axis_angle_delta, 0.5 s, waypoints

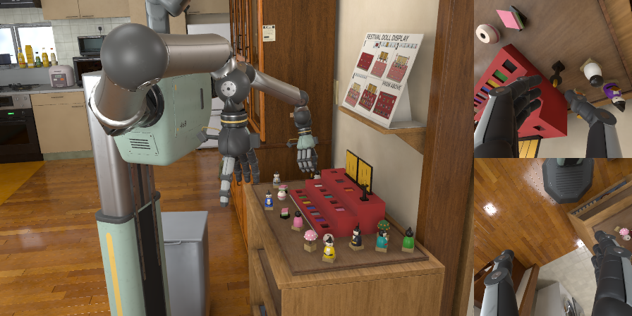R 337 -185 369, 0 0 -100, 0 100 0, 126, tips 0 -75 145, 23 74 147, 0 74 147, -23 74 147. L 332 713 117, 23 -19 -95, 27 96 -13, 38, tips 0 29 145, 23 -26 146, 0 -27 147, -23 -27 147. Base. Camera 675 -1021 727, -35 88 -30, 93 36 -4

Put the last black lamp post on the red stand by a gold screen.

right position: 0.0 0.0 0.0; rotation: 0.73 -0.68 -0.07 0.1
left position: 0.1 0.2 -2.7; rotation: -0.47 -0.50 -0.73 0.7; gripper: 3.7; thumb: 0.0 0.0 0.0; index: 0.0 0.0 0.0; middle: 0.0 0.1 0.0; ring: 0.0 0.1 0.0
base: 0.0 0.0 0.0
